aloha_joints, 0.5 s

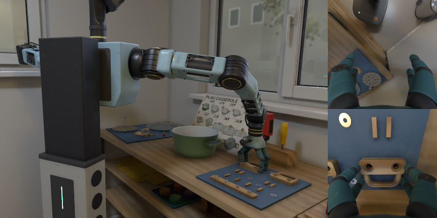R joints 72 84 -108 78 -84 54 112, 361 -567 25, 0 0 -100, 49 87 0, 86, tips 19 -50 131, 19 52 131, -19 49 131, -19 -48 132. L joints 135 80 -124 132 -77 93 158, 349 286 289, -1 0 -100, -30 95 0, 112, tips 19 66 131, 19 -66 131, -19 -66 131, -19 66 131. Torso joints 741. Base. Camera -799 -678 446, 89 42 -16, 42 -91 1
[2.350, 1.390, -2.162, 2.298, -1.352, 1.622, 2.752, 1.00, 0.019, 0.066, 0.131, 0.019, -0.066, 0.131, -0.019, -0.066, 0.131, -0.019, 0.066, 0.131, 1.249, 1.470, -1.891, 1.368, -1.458, 0.936, 1.950, 0.77, 0.019, -0.050, 0.131, 0.019, 0.052, 0.131, -0.019, 0.049, 0.131, -0.019, -0.048, 0.132, 0.741, 0.000, 0.000, 0.000]

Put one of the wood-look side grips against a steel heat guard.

[2.351, 1.392, -2.162, 2.299, -1.353, 1.623, 2.752, 1.00, 0.019, 0.066, 0.131, 0.019, -0.066, 0.131, -0.019, -0.066, 0.131, -0.019, 0.066, 0.131, 1.273, 1.500, -1.872, 1.407, -1.483, 0.976, 1.949, 0.64, 0.019, -0.034, 0.131, 0.019, 0.026, 0.131, -0.019, 0.026, 0.131, -0.019, -0.027, 0.131, 0.741, 0.000, 0.000, 0.000]
